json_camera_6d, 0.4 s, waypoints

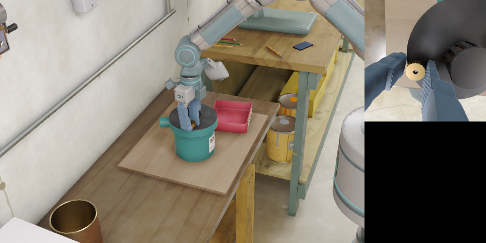R 36 1 1531, 7 83 55, 56 -49 67, 30. Base. Camera 1017, -6 -83 -55
{"arm": {"position": [0.036, 0.001, 1.531], "rotation": [-0.825, -0.263, 0.500, 0.560, -0.490, 0.668], "gripper": 0.030}, "base": [0.000, 0.000, 0.000]}

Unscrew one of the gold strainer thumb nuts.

{"arm": {"position": [0.043, 0.007, 1.521], "rotation": [-0.046, -0.548, 0.835, 0.997, -0.084, 0.000], "gripper": 0.030}, "base": [0.000, 0.000, 0.000]}
